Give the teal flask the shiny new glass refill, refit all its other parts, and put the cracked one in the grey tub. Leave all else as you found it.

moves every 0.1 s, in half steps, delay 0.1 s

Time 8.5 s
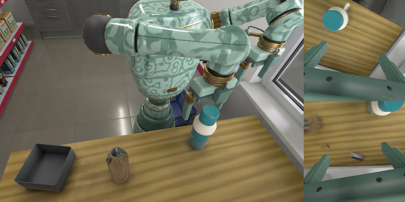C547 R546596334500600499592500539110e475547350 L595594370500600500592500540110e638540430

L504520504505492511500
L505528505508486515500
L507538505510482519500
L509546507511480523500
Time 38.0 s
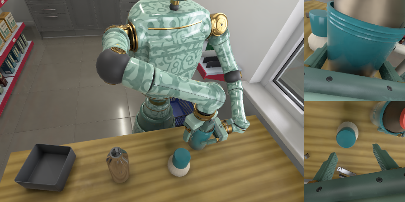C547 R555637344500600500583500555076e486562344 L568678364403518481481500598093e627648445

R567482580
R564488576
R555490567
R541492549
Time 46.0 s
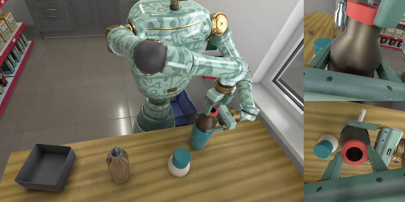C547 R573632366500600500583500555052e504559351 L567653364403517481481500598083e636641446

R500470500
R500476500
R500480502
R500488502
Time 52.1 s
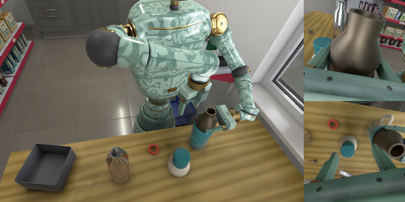C547 R551625361499600501583500555070e482554347 L567653364403517481481500598083e636641446

R604500524498500498500
R590500523
R569500516
R545500511
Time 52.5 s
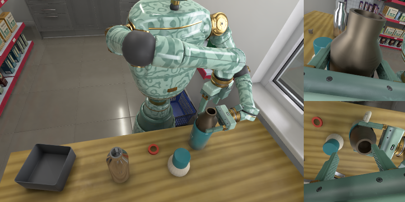C547 R570624366499600500583500555070e501555351 L567653364403517481481500598083e636641446

R526500505
hold
hold
hold
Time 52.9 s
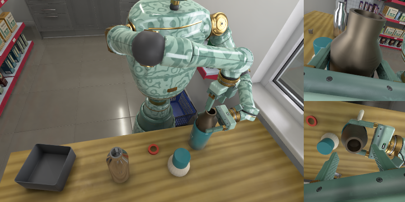C547 R573624366500600500583500555070e504555352 L567653364403517481481500598083e636641446

R498506502
R500514502
R500528500
R498538500
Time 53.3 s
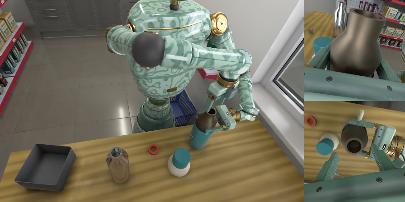C547 R573628366500600500583500555070e504557351 L567653364403517481481500598083e636641446

R496544502
R498542500
R500532500
R500520500
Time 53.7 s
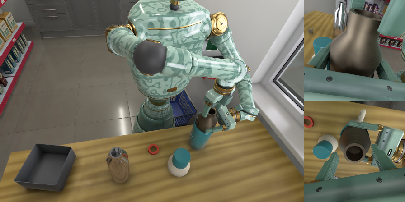C547 R573636366500600500583500555070e505562350 L567653364403517481481500598083e636641446

hold
R498502502
hold
R500500502500500500496
hold
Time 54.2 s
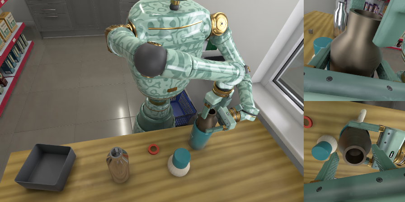C547 R573637366500600500583500555070e505563350 L567653364403517481481500598083e636641446

R500498500500500500496
R498498500
R498498502500500500496
hold
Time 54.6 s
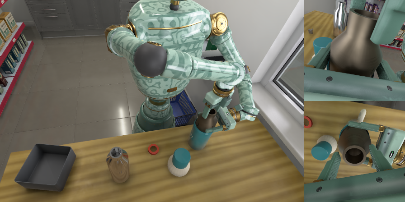C547 R573637366500600500583500555058e505563350 L567653364403517481481500598083e636641446

R500500502500500500496
R500500500
R500500500500500500496
hold
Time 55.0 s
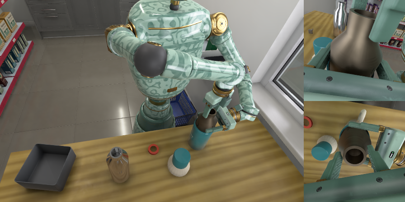C547 R573637366500600500583500555050e505563350 L567653364403517481481500598083e636641446

R500498502500500500496
hold
R498498500500500500496
hold
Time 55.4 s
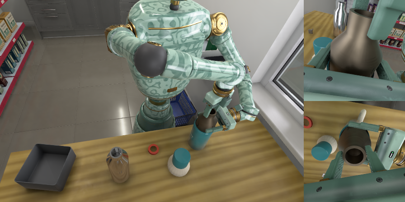C547 R573637367500600500583500555044e505563350 L567653364403517481481500598083e636641446

R498500500500500500496
hold
hold
hold
L500498500500500500527
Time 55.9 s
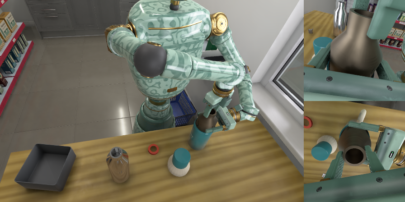C547 R573637366500600501583499555045e505563350 L567653364403517481481500598083e636641446

hold
R500498502
L500500502
R500492502 L506500503
R500482502 L515500506
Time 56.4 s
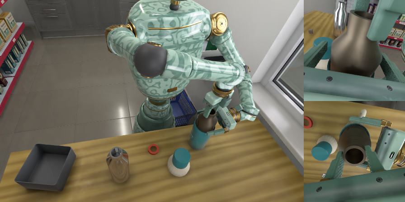C547 R573637366500600500583500555045e505563350 L567653364403517481481500598110e636641446

R500464500 L533500508
R500442500 L553500512
R502420500 L557516513
R502402502 L545542511
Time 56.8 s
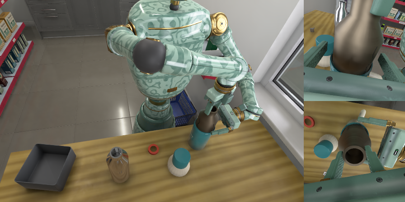C547 R573629366500600501583500555045e504556351 L576653366403517481481500598110e639639449

R500392502498508500500 L527566507
R496388500498520500500 L512578503
R476402499500530500500 L496582500
R442428497500534498500 L482578496
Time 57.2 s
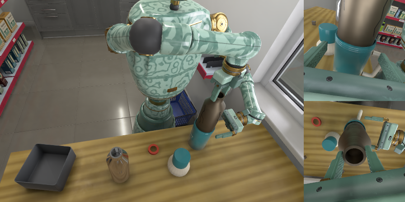C547 R572607366499600500588500547045e500545356 L581667367403517481481500598110e635643448

R412460494500536498500 L464560494
R394490492500536500500 L443530489
R388508493502534502500 L441510489
R388514493502534502500 L457500491
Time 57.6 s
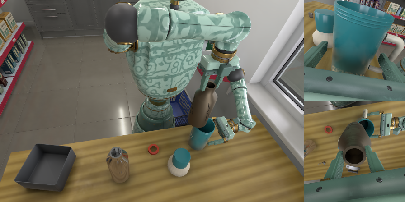C547 R554600365501600500597499524045e480542353 L572678365403517481481500598110e628647445

R390512493500534502500 L474498495500500498493
R388512493500534502500 L490498499
R388512495502534500500 L498500502500500500493
R388514495502536500500
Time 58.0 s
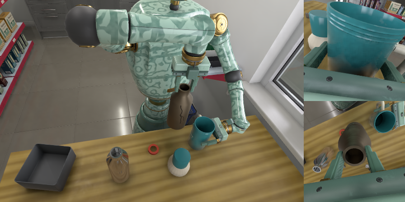C547 R534603363500600499600500503045e463544352 L568678364403518481481500598103e627647444

R388514493500536502500 L500498500500500500493
R390512493500534502500e389528535
R390512493502534500500
R390512493502534500500
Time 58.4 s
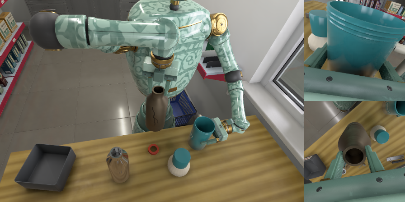C547 R509606362500600499597499475045e433552359 L568678364403518481481500598094e627647444

R388512491500534502500 L500500502500500500493
R391512487500534502500 L500500502500500500504
R393512485500534500500
R391512481500534500500 L500498500
